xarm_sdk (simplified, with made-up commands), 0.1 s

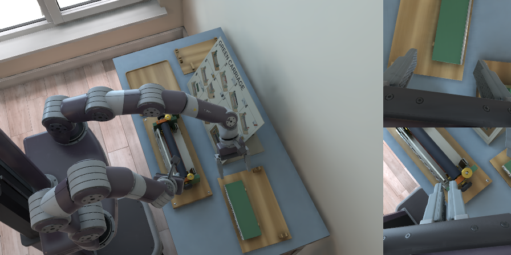R 354 -93 195, 30 49 -82, 86 -52 0, 11. L 578 -116 109, -3 -57 -82, -100 7 0, 94. Base. Camera 270 -590 1474, 14 45 -88, 94 -34 -2
right.set_servo_cartesian([354.0, -92.6, 194.7, 179.8, -34.6, 58.9])
right.set_gripper_position(97)
left.set_servo_cartesian([577.7, -115.5, 108.8, -179.8, -34.6, -93.9])
left.set_gripper_position(850)
base.move(0.0, 0.0, 0.0)

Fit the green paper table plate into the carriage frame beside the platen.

right.set_servo_cartesian([353.9, -92.5, 194.5, 179.9, -34.6, 58.9])
left.set_servo_cartesian([582.7, -121.2, 90.4, -179.1, -34.4, -94.2])
base.move(0.0, 0.1, 0.0)
